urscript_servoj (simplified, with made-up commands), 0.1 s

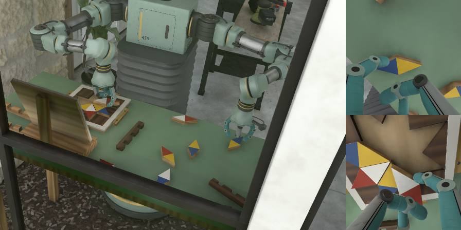R joints 78 33 -81 122 -136 118 94, 381 -111 48, -1 2 -100, -70 72 2, 42, tips 0 28 102, 26 14 147, -26 14 147. L joints 89 77 -95 106 -123 103 -1, 397 453 48, 0 0 -100, 100 1 0, 54, tips 0 -29 102, 33 -19 146, -33 -19 146. Torso joints 306. Base. Camera 1637 435 989, -80 -16 -58, -27 95 12
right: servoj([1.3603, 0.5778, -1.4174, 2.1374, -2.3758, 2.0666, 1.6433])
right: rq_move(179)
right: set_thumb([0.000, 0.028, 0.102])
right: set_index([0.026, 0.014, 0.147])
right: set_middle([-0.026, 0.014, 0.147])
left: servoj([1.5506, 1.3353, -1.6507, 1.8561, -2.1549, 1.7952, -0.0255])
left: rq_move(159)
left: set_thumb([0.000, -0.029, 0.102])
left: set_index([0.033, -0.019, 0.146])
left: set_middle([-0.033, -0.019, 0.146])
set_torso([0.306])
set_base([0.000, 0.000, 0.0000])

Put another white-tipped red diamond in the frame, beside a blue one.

right: servoj([1.3441, 0.5889, -1.4261, 2.1338, -2.3882, 2.0512, 1.6363])
right: rq_move(206)
right: set_index([0.011, 0.013, 0.142])
right: set_middle([-0.011, 0.012, 0.142])
left: servoj([1.4969, 1.3320, -1.6568, 1.8462, -2.1478, 1.7208, 0.0066])
left: set_thumb([0.000, -0.028, 0.102])
